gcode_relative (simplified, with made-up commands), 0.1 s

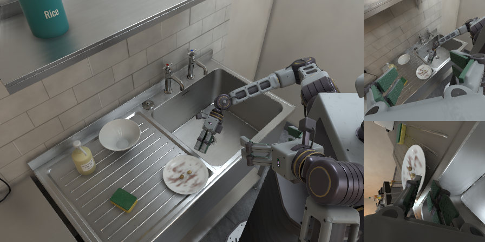R 436 -307 324, 41 70 -58, -29 -50 -82, 26. L 321 64 859, 24 -80 -55, -96 -28 -1, 112. Camera 523 494 1414, 0 -66 -75, -100 -1 1

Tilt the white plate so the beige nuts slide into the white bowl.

T1 G91 G1 X3.9 Y6.3 Z3.0 A-1.5 B0.9 C0.5 S26.0
